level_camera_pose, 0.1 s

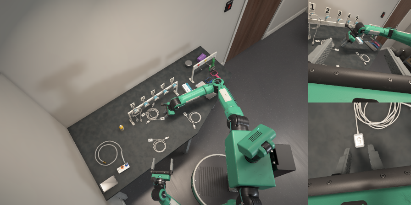R -5 1697 784, -42 90 -6, -15 0 99, 35. L -29 1390 311, 13 7 99, 96 -26 -11, 110. Camera 2578, -5 88 47, 100 6 0
R499924446458590494485500599035 L493848328513507599596474489110

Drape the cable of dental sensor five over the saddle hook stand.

R494931445458590494486500599044
